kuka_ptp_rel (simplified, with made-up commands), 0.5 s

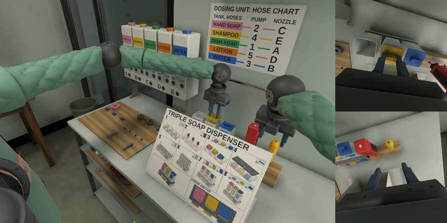R joints 91 65 -87 114 -103 80 -131, 766 -370 259, 33 1 -94, 1 -100 -1, 57. L joints 93 14 -98 75 94 -84 62, 887 -87 176, 0 0 -100, 1 -100 0, 29. Torso joints 612. Base. Camera 163 -458 669, 62 58 -52, 68 -73 0

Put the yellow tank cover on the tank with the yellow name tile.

L: PTP_REL {A1 -0.52, A2 0.01, A3 -0.12, A4 -0.10, A5 -0.42, A6 0.34, A7 -0.06}
L: GRIP(0.0)
